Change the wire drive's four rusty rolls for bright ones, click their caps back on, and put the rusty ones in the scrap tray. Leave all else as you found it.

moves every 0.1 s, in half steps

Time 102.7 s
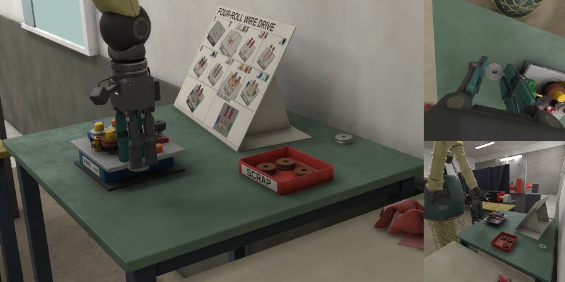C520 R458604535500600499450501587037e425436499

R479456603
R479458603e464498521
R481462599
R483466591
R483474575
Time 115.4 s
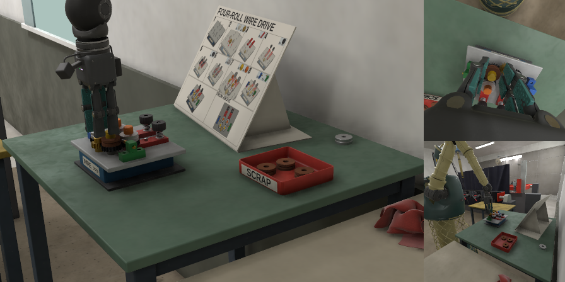C520 R438602565500600500450500587033e407439516

R500514500
R500508500
R500504500
hold
R499500498500500500480
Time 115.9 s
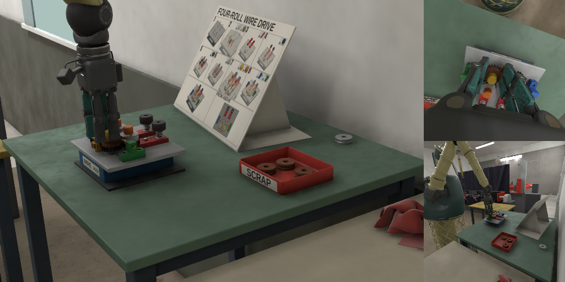C520 R438604565500600500450500587033e408440517

hold
hold
hold
hold
R500500500500500500493
R500500500500500500504
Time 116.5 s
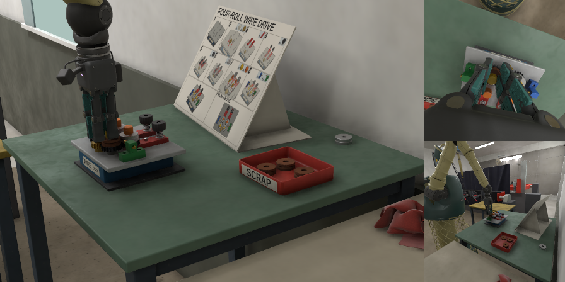C520 R438604565500600500450500587019e408440517

hold
hold
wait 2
R500484500
R501470502
R504458500
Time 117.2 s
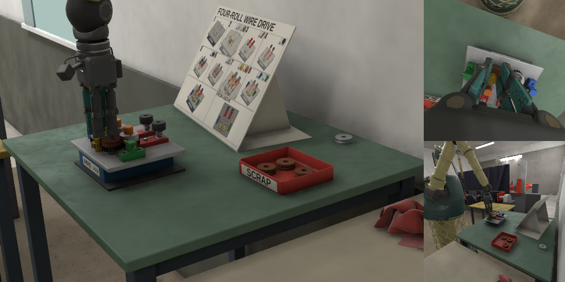C520 R438602565500600500450500587019e407438515

R513460499
R532474500
R552492502
R573508502
R584520502
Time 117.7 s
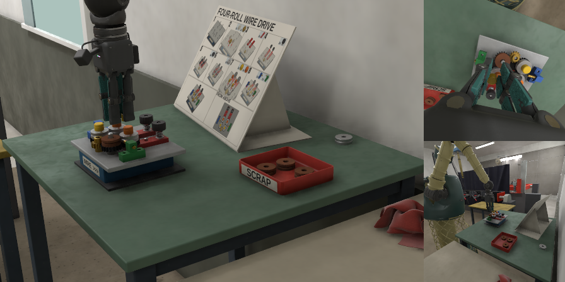C520 R449596566500600500450500587019e412437511

R581532499
R569540499
R542548501
R517552502
R503544501
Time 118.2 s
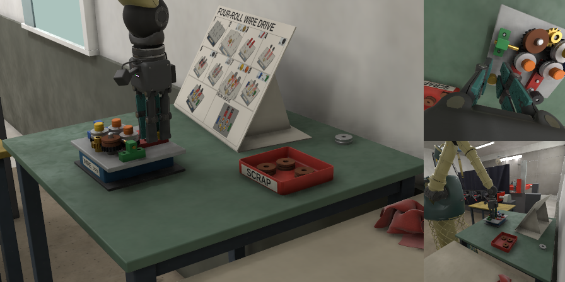C520 R465607566499600500450500587019e427446517

R498532501
R497520499
R499510498
hold
R498500501500500500515
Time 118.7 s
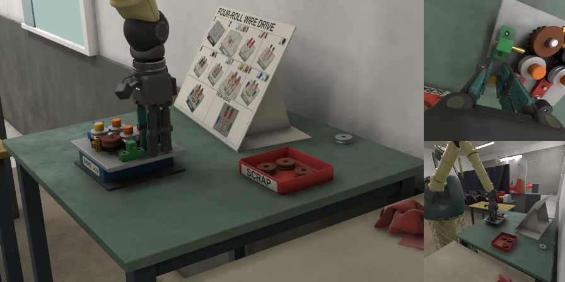C520 R465612566500600500450500587019e429449520

R498500501500500500511
hold
hold
hold
hold
R500484500
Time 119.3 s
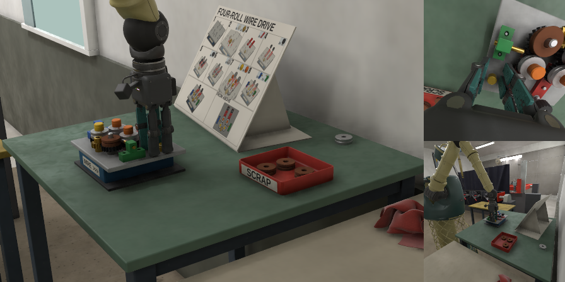C520 R464612566500600500450500587030e429449520

R500468500500500500514
R499452498
R497442499
R487444501
R471454503
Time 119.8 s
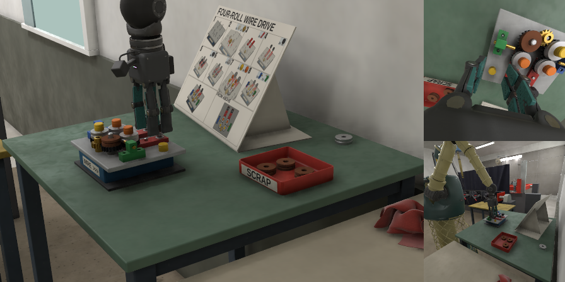C520 R463600566500600500450500587044e423442513

R446470506
R425486507
R420500505
R429508505
R449514504
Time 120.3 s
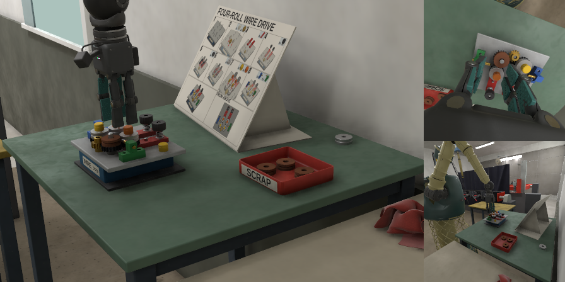C520 R445597567501600500450500587044e409438513

R471518503
R487512501
hold
hold
R500510500
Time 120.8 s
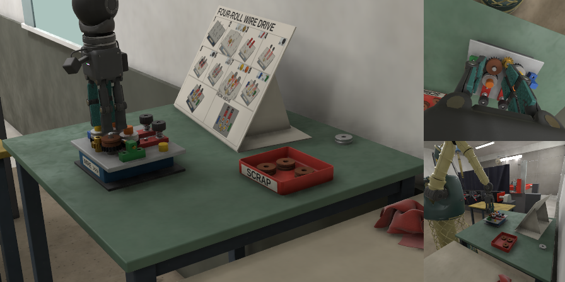C520 R441599567500600500450500587044e408438515

R501522502
R501528502
R500524500
R499516498
R500508500
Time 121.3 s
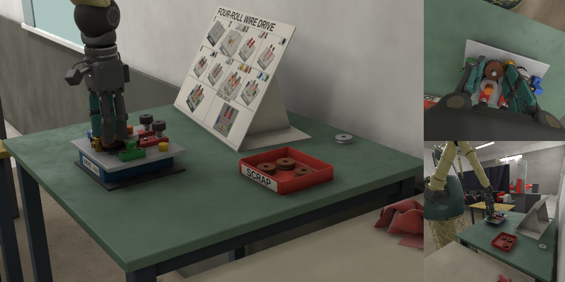C520 R442605567500600500450500587044e411442519

hold
R500502500
R500500500500500500486
hold
hold
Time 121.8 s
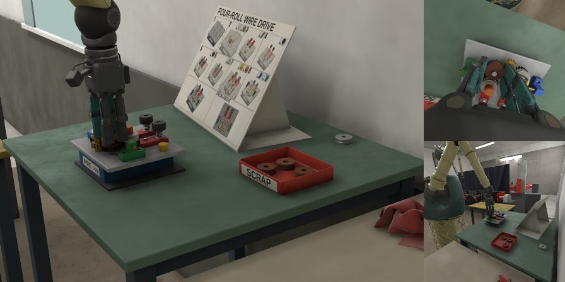C520 R442606567500600500450500587036e411442519

hold
hold
R500500500500500500493
R500500500500500500504
hold
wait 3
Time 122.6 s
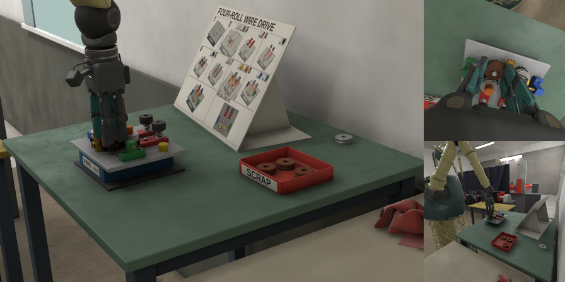C520 R442606567500600500450500587036e411442519

R498484501
R499466498
R499452498
R503448498
R519456496
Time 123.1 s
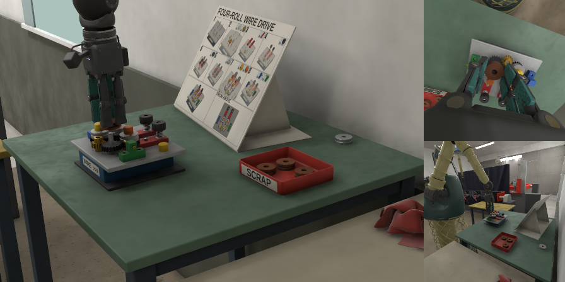C520 R442595567500600500450500587036e407437513

R535470493
R549486488
R558500485
R575510482
R592516479
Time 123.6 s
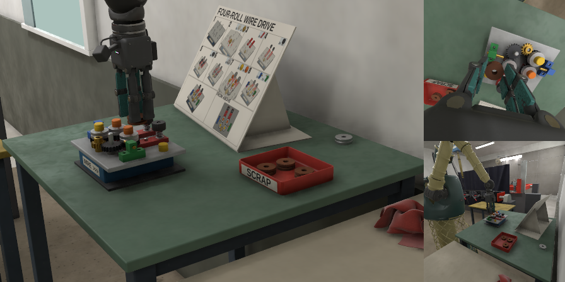C520 R459594563499600500450500587036e416437508

R603522474
R608524474
R608524474
R606522475
R607522472
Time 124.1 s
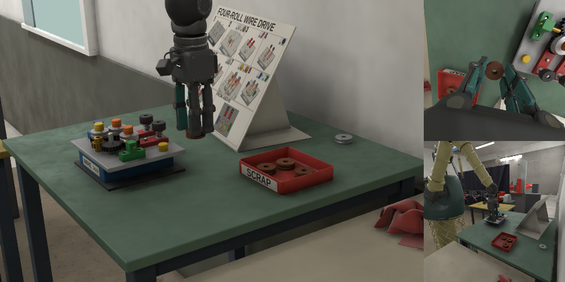C520 R488600556499600500450500587036e437445506

R607522472
R608522474
R604522476
R594522478
R579520481
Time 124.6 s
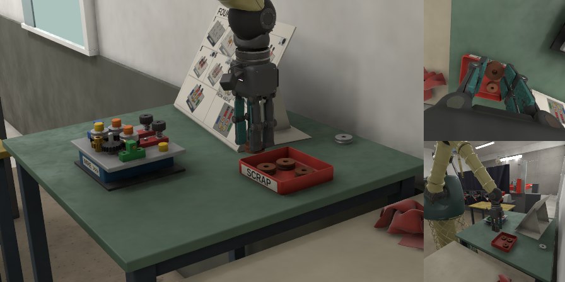C520 R516607550499600500450499587036e456455501

R567522484
R556524486
R539528491
R523526496e523524500
R509516499e512512500
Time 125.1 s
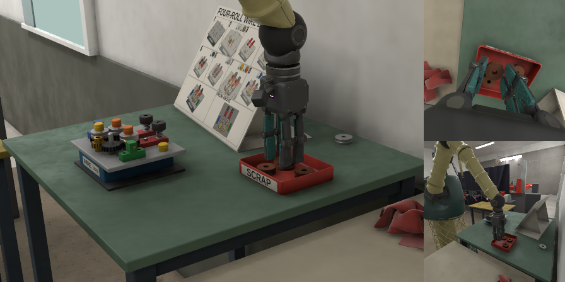C520 R527614547500600500450500587036e466463500

Re503502501
hold
hold
R499514498
R499528498
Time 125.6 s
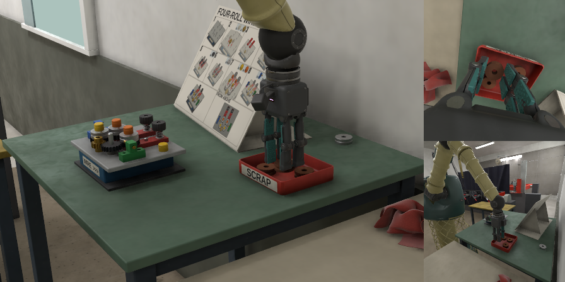C520 R527616547500600500450500587036e467464501

R498534501
R498528501
R497518499
R499508498
R500502500
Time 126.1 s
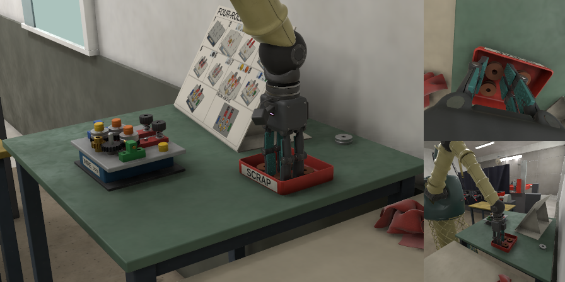C520 R527622547500600500450500587036e470468503

R498500501500500500515
R498500501500500500507
hold
hold
hold
hold
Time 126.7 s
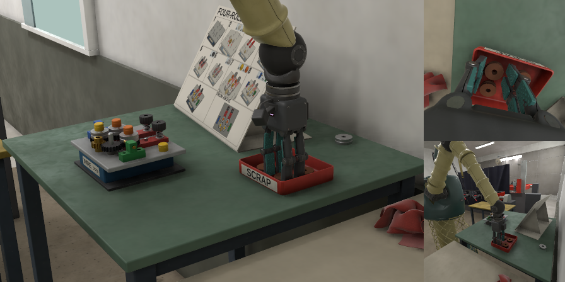C520 R527622547500600500450500587044e470468503

R500482500
R502466503499500498506
R511460519
R523466535
R535478549
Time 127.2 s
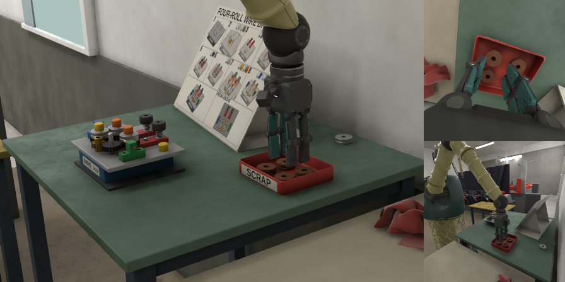C520 R530615551501600500450500586044e467466503

R543490558
R554498573
R560500583
R564502590
R566504589
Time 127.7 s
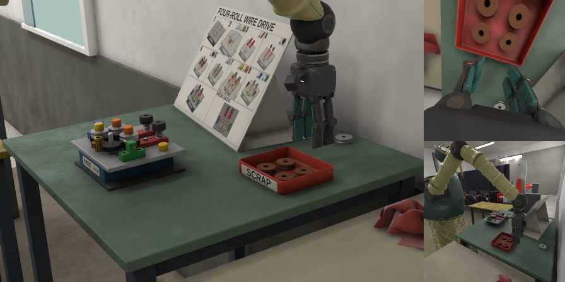C520 R547614573500600499450500586050e472479514

R566504589
R563504588502502499500
R557504582
R552504574
R546508563
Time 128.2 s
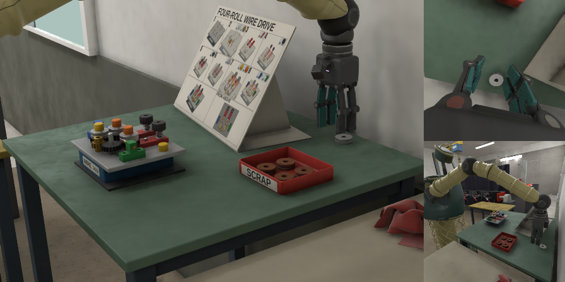C520 R562615595499600499450500587050e478504526

R539516551
R526524536
R515526521
R507514508
R501502502
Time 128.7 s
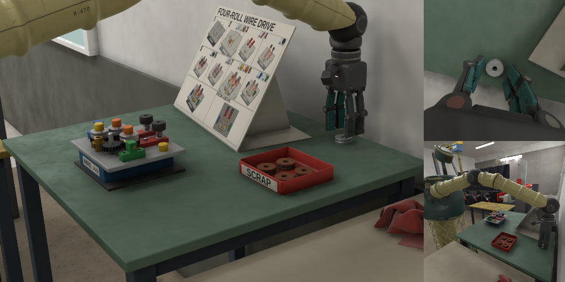C520 R568620602499600500450500587050e481521531

hold
hold
R497512499
R495520499
R495518499
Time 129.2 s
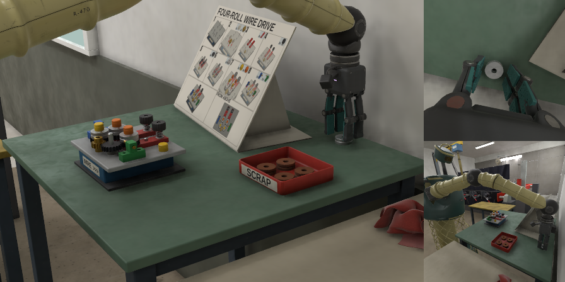C520 R567623602500600500450500587050e481521531

R497510499
hold
hold
R500500500500500500481
hold
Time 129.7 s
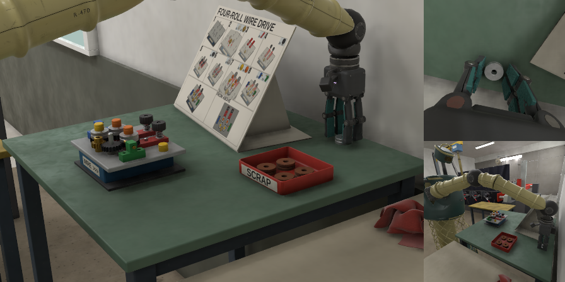C520 R567624602500600500450500587038e481522531

hold
hold
hold
R498498501500500500493
R498498501500500500504
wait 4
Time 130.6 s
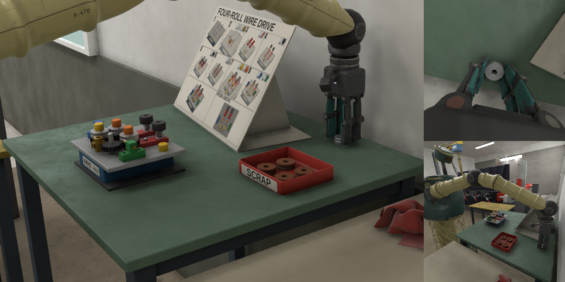C520 R567624602500600500450500587037e481522531

R499484498
R495468496
R485456486
R470454473
R454460457
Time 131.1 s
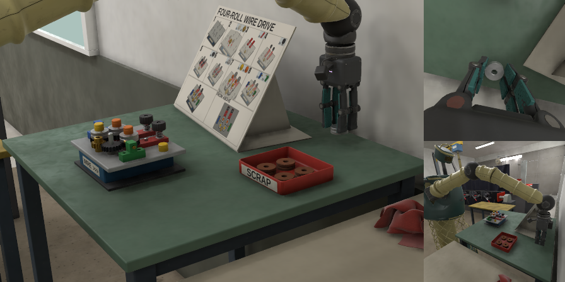C520 R563616598500600501450500587037e479510528

R443468445
R431472438
R421474440
R410476449e462406467
R404476459
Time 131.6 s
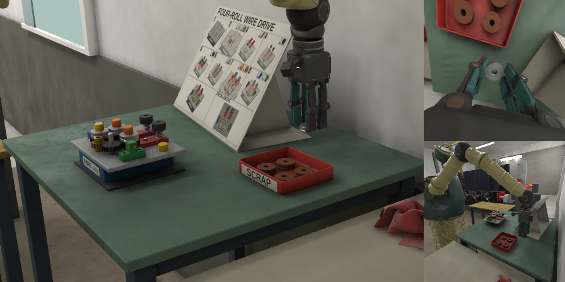C520 R545610584501600501450500587037e470482519

R400478468
R396478477
R393478484
R393476488
R394478490
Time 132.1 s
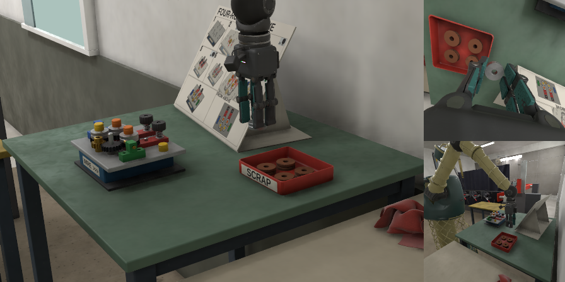C520 R514603577501600500451500587037e455463516

R394478490
R393480488
R394478490
R394478490
R396478489
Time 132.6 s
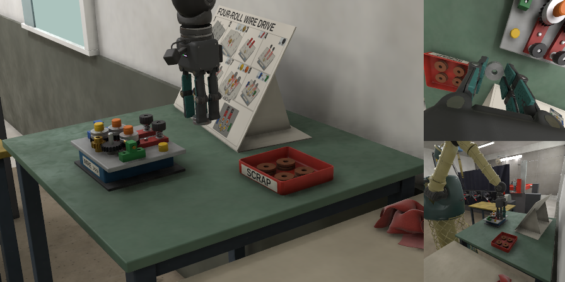C520 R488599573501600500451500587037e436449514

R396478489
R394478490
R394480490
R398480488
R411484490
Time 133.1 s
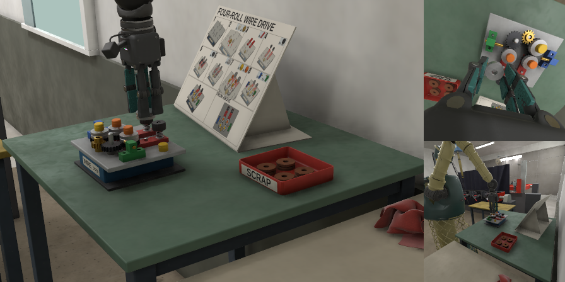C520 R458593569501600500451501587037e417439512

R426488492
R440494496
R447500496
R457512497501498502500
R466524497
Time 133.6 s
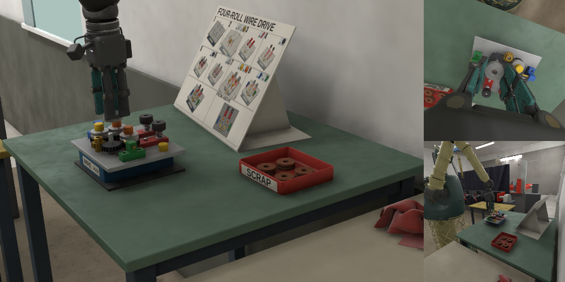C520 R443594568500600500450500587037e407436511

R483532498
R496530500
R500518500
R500504500
hold
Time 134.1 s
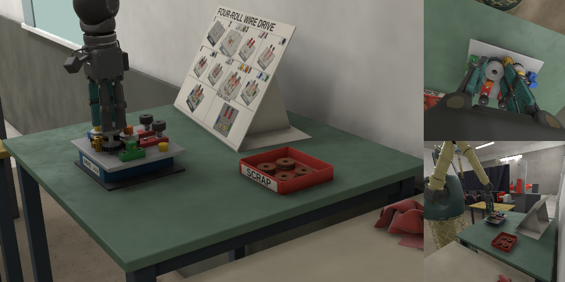C520 R442599567500600500450500587037e408438514

hold
hold
R500502500
R498504501
R498508501
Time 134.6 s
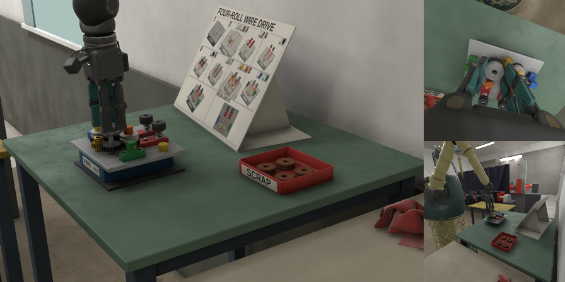C520 R442599567500600500450500587037e409438515

R500510500
R500510500
R498510501
R498510501
R500510500
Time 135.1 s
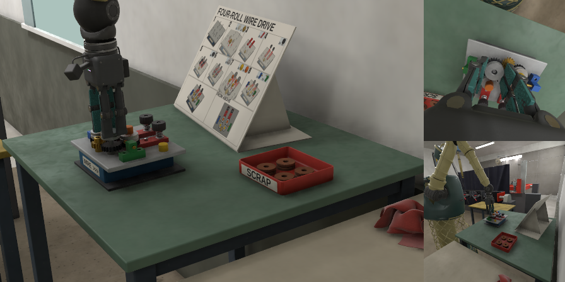C520 R442603567500600500450500587037e410440517

R500510500
R500512500
R498512501
R498508501
hold
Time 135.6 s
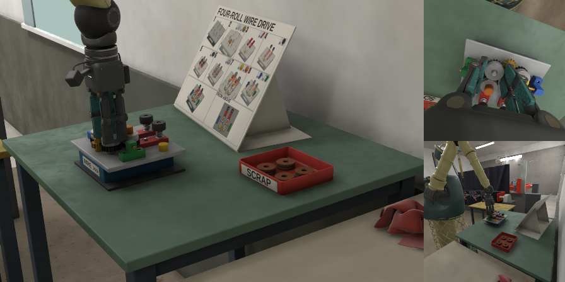C520 R442605567500600500450500587037e411442519

R500500500500500500515
R500498500500500500507
hold
hold
hold
hold
